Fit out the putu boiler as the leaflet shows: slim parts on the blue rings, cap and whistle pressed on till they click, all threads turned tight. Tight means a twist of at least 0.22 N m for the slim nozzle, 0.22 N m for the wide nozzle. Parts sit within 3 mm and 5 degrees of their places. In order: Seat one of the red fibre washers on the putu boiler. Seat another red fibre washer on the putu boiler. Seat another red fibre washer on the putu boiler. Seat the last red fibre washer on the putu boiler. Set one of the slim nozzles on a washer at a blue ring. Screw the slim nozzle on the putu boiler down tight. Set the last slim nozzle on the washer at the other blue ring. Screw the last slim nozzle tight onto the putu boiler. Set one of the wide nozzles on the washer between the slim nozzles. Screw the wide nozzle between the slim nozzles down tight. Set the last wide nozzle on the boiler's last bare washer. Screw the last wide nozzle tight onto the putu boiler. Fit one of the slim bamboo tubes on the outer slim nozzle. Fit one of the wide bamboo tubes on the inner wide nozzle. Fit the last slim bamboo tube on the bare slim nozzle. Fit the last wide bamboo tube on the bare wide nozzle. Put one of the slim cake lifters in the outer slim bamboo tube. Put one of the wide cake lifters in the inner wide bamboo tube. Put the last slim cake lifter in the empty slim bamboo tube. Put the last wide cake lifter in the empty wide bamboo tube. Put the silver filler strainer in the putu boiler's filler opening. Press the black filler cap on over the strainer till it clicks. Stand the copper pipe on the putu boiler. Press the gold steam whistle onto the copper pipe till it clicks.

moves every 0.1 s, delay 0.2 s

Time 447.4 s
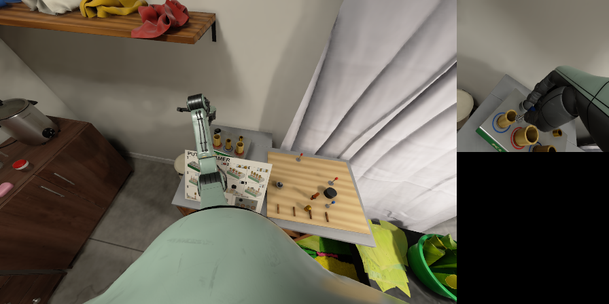C554 R467659418501600499520501598001t520545648i531564650m508566649r486552567e490639313

hold
hold
hold
hold
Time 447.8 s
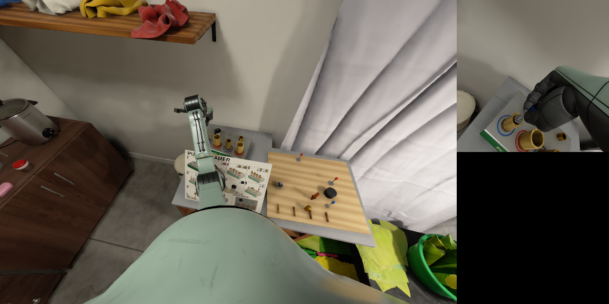C554 R465660418500600500519500598001t520545648i531564650m508566649r486552567e489639313

hold
R502500500
hold
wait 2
R501504501
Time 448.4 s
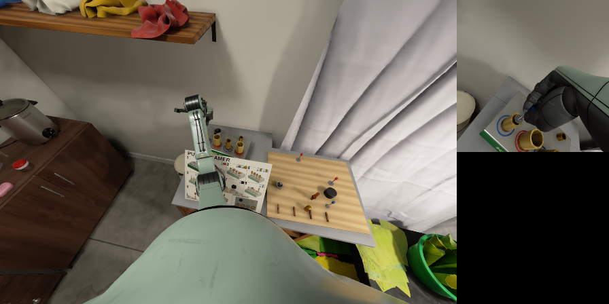C554 R466659418500600500519500598001t520545648i531564650m508566649r486552567e489639313

R501508501
R501509501
R502508501
R502511500
R501514500
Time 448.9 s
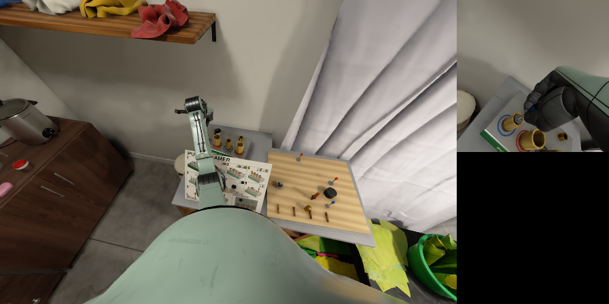C554 R465662419500600500519500598001t520545648i531564650m508566649r486552567e489639312

R501515500
R501515500
R502516500
R502515500
